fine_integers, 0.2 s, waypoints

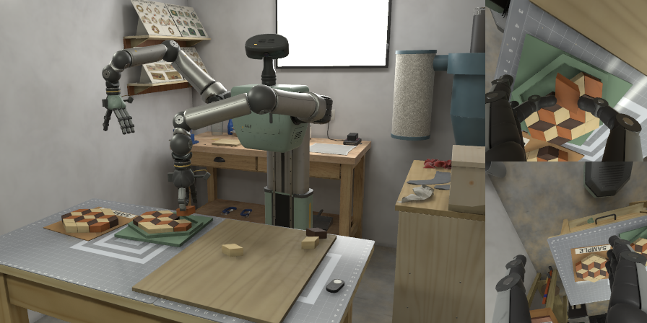R 445 -534 1273, 0 0 -100, 0 100 0, 126, tips 0 -75 145, 23 74 147, 0 74 147, -23 74 147. L 576 -39 1041, 0 1 -100, 84 55 1, 29, tips 0 26 129, 23 -86 141, 0 -21 131, -23 -85 142. Base. Camera 1684 994 1570, -80 -56 -23, -57 82 -2
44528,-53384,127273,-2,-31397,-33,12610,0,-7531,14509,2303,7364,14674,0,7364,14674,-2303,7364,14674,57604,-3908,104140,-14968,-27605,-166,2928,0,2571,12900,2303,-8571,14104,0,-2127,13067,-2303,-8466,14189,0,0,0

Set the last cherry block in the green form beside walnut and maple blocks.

44518,-53374,127289,-8,-31406,-15,12610,0,-7528,14510,2303,7360,14675,0,7360,14675,-2303,7361,14675,56719,-5414,103553,-13152,-28570,-93,1474,0,2184,12701,2303,-8536,14123,0,-1684,12907,-2303,-8457,14197,-2,8,-2
